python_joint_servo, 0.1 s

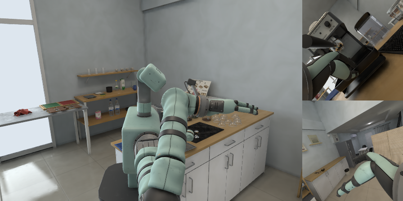R joints 6 92 65 142 -133 104 -89, 307 -296 593, 76 53 -38, 63 -76 19, 81, tips 13 -10 103, 18 89 104, 3 90 105. L joints 7 42 9 63 8 -122 144, 235 730 56, -36 53 -77, 42 -64 -64, 0, tips 12 -33 104, 20 -45 105, 5 -45 105. Torso joints 338. Base. Camera 29 -905 784, 1 97 -24, 100 -2 -3
right.servo_j([0.101, 1.612, 1.136, 2.487, -2.316, 1.810, -1.553])
right.gripper.move(0.081)
right.move_thumb(0.013, -0.010, 0.103)
right.move_index(0.018, 0.089, 0.104)
right.move_middle(0.003, 0.090, 0.105)
left.servo_j([0.124, 0.734, 0.162, 1.103, 0.144, -2.131, 2.516])
left.gripper.move(0.000)
left.move_thumb(0.012, -0.033, 0.104)
left.move_index(0.020, -0.045, 0.105)
left.move_middle(0.005, -0.045, 0.105)
torso.move(0.338)
base.move(0.000, 0.000, 0.000)

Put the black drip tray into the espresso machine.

left.servo_j([0.122, 0.732, 0.164, 1.102, 0.145, -2.123, 2.518])
left.move_thumb(0.013, -0.047, 0.098)
left.move_index(0.018, -0.038, 0.102)
left.move_middle(0.005, -0.038, 0.102)
